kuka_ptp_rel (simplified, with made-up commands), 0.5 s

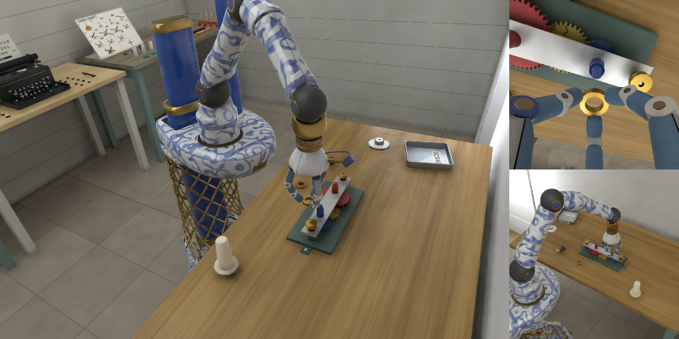R joints -10 31 -19 97 12 54 66, 537 -40 938, 0 0 -100, 17 -99 0, 27, tips 0 -22 146, 19 10 146, -18 11 146. Torso joints 516. Base. Camera 1027 -524 1504, -68 46 -57, 60 79 -8

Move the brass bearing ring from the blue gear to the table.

PTP_REL {A1 0.26, A2 -0.29, A3 -6.22, A4 15.40, A5 7.13, A6 -12.82, A7 17.72}
GRIP(12.2)
SET_index({index_x -0.7, index_y 1.4, index_z -0.1})
